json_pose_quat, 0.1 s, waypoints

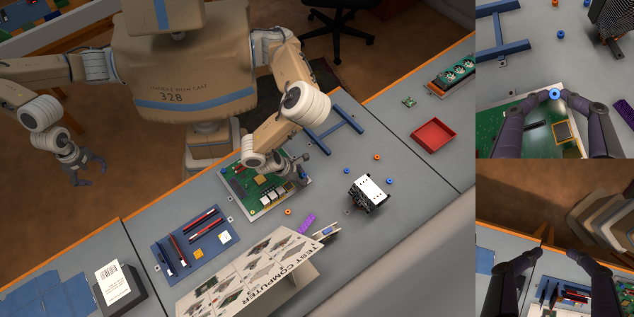R 309 -330 992, 0 0 -100, -71 70 0, 38, tips 0 -28 146, 0 27 147. L 311 344 855, -14 55 -83, 97 25 0, 14, tips 0 16 145, 0 -15 147. Base. Camera 762 171 1866, -47 -4 -88, 6 99 -8
{"right": {"position": [0.309, -0.330, 0.992], "rotation": [0.001, 0.385, -0.923, -0.002], "gripper": 0.038, "thumb": [0.000, -0.028, 0.146], "index": [0.000, 0.027, 0.147]}, "left": {"position": [0.311, 0.344, 0.855], "rotation": [0.234, -0.585, -0.755, -0.181], "gripper": 0.014, "thumb": [0.000, 0.016, 0.145], "index": [0.000, -0.015, 0.147]}, "base": [0.000, 0.000, 0.000]}

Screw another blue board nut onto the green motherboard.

{"right": {"rotation": [-0.001, 0.389, -0.921, -0.001], "index": [0.000, 0.027, 0.146]}, "left": {"position": [0.311, 0.344, 0.849], "rotation": [0.232, -0.588, -0.753, -0.182], "gripper": 0.000, "thumb": [0.000, 0.009, 0.143], "index": [0.000, -0.004, 0.143]}, "base": [0.000, 0.000, -0.001]}
